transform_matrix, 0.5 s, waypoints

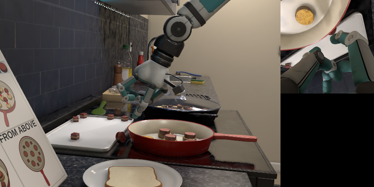R 716 51 97, 42 0 -91, 91 -1 42, 39, tips 0 28 100, 22 -8 147, 16 22 108, -16 22 108, -21 -6 147. Base. Camera 562 963 282, 15 -98 -15, -99 -16 4
matrix: 0.004 0.909 0.417 0.716 1.000 -0.006 0.003 0.051 0.005 0.417 -0.909 0.097; gripper: 0.039; thumb: 0.000 0.028 0.100; index: 0.022 -0.008 0.147; middle: 0.016 0.022 0.108; ring: -0.016 0.022 0.108; little: -0.021 -0.006 0.147
base: 0.000 0.000 0.000

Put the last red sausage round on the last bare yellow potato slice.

matrix: 0.005 0.912 0.409 0.688 1.000 -0.004 -0.003 0.038 -0.001 0.409 -0.912 0.076; index: 0.021 -0.007 0.147; little: -0.022 -0.007 0.147
